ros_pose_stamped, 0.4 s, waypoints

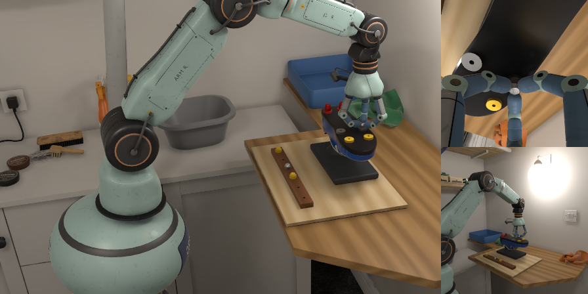R 546 141 1049, 0 -1 -100, 99 17 0, 11, tips 0 -13 132, 12 7 132, -12 7 132. Base. Camera 183 -1139 1690, 0 89 -46, 100 -4 -7
pose: {position: {x: 0.5461, y: 0.1408, z: 1.0489}, orientation: {x: 0.644, y: 0.765, z: -0.001, w: 0.004}}
gripper: {position: 0.0113}
thumb: {thumb_x: 0.0000, thumb_y: -0.0133, thumb_z: 0.1320}
index: {index_x: 0.0116, index_y: 0.0068, index_z: 0.1317}
middle: {middle_x: -0.0122, middle_y: 0.0072, middle_z: 0.1320}
base: {forward: 0.0000, left: 0.0000, turn_left: 0.000}

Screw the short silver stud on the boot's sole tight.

pose: {position: {x: 0.5467, y: 0.1399, z: 1.0469}, orientation: {x: 0.900, y: 0.437, z: 0.001, w: 0.000}}
gripper: {position: 0.0000}
thumb: {thumb_x: 0.0000, thumb_y: -0.0104, thumb_z: 0.1306}
index: {index_x: 0.0080, index_y: 0.0043, index_z: 0.1291}
middle: {middle_x: -0.0077, middle_y: 0.0044, middle_z: 0.1293}
